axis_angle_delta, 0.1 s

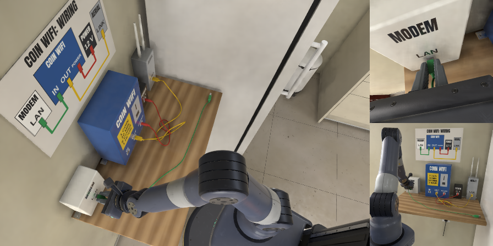R 562 248 60, 72 21 -66, 27 -96 -1, 14. Camera 232 288 988, 23 -43 -87, -84 -53 4

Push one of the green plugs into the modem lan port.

position: 0.7 0.2 0.1; rotation: 0.28 -0.92 -0.29 0.3; gripper: 0.5
